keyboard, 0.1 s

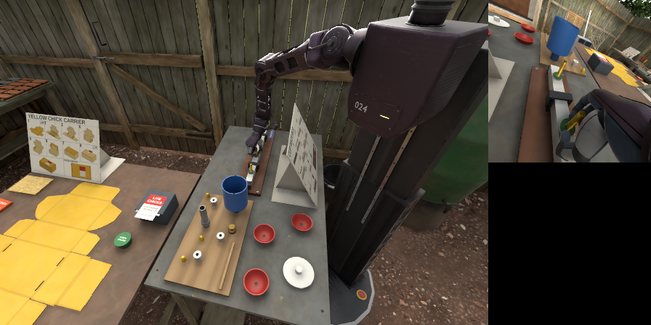R 42 695 867, 14 98 -16, -74 0 -67, 11, tips 14 22 91, 15 54 91, 5 38 53, -9 35 47, -18 35 43. Base. Camera 758, -2 65 76, 100 3 0

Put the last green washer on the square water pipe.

> x1 thumb 0 -2 1 index 0 3 1
